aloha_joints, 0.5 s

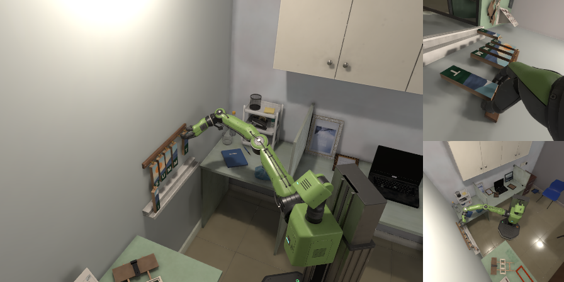R joints -19 116 35 60 32, 510 -716 1028, 76 -53 -37, 53 84 -12, 53, tips 25 21 124, 21 89 125, 4 88 125, -10 38 59. Torso joints 397. Base. Camera 626 863 2050, -14 -81 -57, -99 16 1
[-0.338, 2.021, 0.603, 1.055, 0.555, 0.55, 0.025, 0.021, 0.124, 0.021, 0.089, 0.125, 0.004, 0.088, 0.125, -0.010, 0.038, 0.059, 0.397, 0.000, 0.000, 0.000]

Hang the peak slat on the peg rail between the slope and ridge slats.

[-0.288, 2.020, 0.599, 1.076, 0.626, 0.55, 0.025, 0.020, 0.125, 0.021, 0.089, 0.125, 0.004, 0.088, 0.125, -0.010, 0.038, 0.059, 0.397, 0.000, 0.000, 0.000]
